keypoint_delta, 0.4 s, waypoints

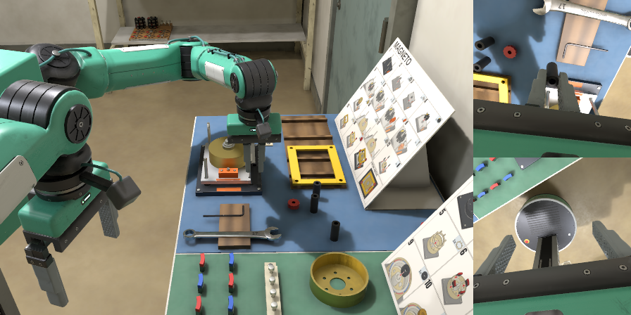R -202 446 426, 0 100 0, -31 0 -95, 110. L 25 608 854, 1 100 0, -100 1 0, 16. Base. Camera 731, -1 57 82, 100 2 0

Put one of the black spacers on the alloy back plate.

R500500501 L386492596514500500481500500 B500500500
